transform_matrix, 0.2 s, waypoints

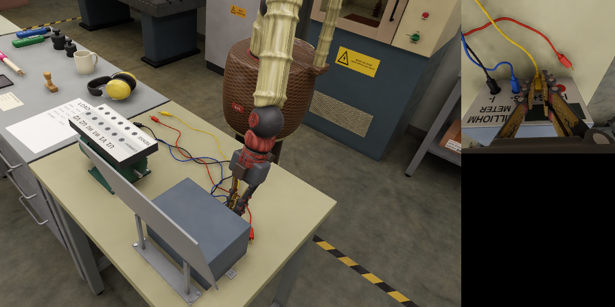R 632 356 58, 33 0 -94, 1 100 0, 13. Camera 1096 698 757, -60 -47 -65, -67 74 7
matrix: -0.944 0.012 0.331 0.632 0.011 1.000 -0.004 0.356 -0.331 0.000 -0.944 0.058; gripper: 0.013

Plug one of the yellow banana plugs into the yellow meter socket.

matrix: -0.934 0.011 0.357 0.650 0.015 1.000 0.009 0.359 -0.357 0.014 -0.934 0.061; gripper: 0.000
